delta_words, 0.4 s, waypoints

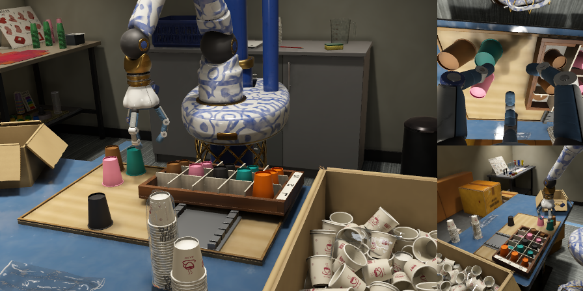R -214 431 1249, 0 100 -2, 68 -2 -73, 57, tips 0 -36 147, 31 18 146, -31 18 146. Base. Camera 546, -1 34 94, 100 4 0

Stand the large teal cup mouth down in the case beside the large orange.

R left 38 down 12 away 29 tipaway 0 close 1t500500500i500500500m500500500 B500500500
